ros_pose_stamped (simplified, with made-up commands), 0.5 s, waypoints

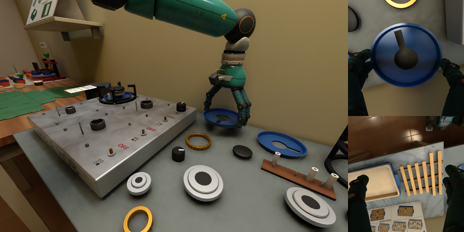R 238 -435 274, 0 0 -100, 0 100 0, 126, tips 0 -75 146, 12 74 147, -12 74 147. L 564 236 54, 0 1 -100, 17 99 0, 115, tips 0 67 146, 12 -65 147, -12 -65 147. Base. Head 45 26. Camera 173 65 239, 63 64 -44, 71 -71 0
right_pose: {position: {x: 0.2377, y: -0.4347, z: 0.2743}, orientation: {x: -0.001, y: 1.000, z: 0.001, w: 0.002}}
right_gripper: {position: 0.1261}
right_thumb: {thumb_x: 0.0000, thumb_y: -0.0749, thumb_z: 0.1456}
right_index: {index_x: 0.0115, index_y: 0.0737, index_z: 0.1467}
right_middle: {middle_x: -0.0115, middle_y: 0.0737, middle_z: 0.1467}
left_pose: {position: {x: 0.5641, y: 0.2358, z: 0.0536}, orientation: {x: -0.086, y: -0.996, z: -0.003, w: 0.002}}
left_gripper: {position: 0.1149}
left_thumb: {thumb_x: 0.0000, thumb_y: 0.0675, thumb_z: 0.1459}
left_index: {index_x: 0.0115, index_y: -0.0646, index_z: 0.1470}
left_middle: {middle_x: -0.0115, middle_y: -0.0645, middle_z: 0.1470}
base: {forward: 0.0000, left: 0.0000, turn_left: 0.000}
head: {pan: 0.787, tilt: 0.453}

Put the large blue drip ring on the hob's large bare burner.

right_pose: {position: {x: 0.2374, y: -0.4346, z: 0.2741}, orientation: {x: -0.001, y: 1.000, z: 0.001, w: 0.002}}
left_pose: {position: {x: 0.5168, y: 0.3123, z: 0.1301}, orientation: {x: -0.078, y: -0.997, z: -0.003, w: 0.001}}
left_gripper: {position: 0.1000}
left_thumb: {thumb_x: 0.0000, thumb_y: 0.0583, thumb_z: 0.1476}
left_index: {index_x: 0.0115, index_y: -0.0578, index_z: 0.1482}
left_middle: {middle_x: -0.0115, middle_y: -0.0577, middle_z: 0.1482}
base: {forward: -0.0001, left: 0.0001, turn_left: 0.000}
head: {pan: 0.784, tilt: 0.453}
